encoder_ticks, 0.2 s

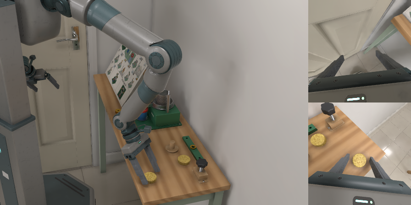R joints 19 78 -114 110 -3 -63 4, 75 -646 24, 3 -53 -85, -100 -7 0, 80. L joints -31 28 -23 114 -18 -48 -101, 317 284 -11, 58 6 -81, 47 -84 27, 128. Torso joints 930. Base. Camera -865 -1281 1059, 71 48 -52, 59 -81 5
2269,2935,757,3296,2018,1327,2090,80,1691,2366,1789,3346,1840,1499,901,128,930,0,0,2048

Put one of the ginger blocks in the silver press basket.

2270,2935,757,3296,2020,1328,2089,54,1691,2366,1789,3346,1840,1498,901,128,930,0,0,2048
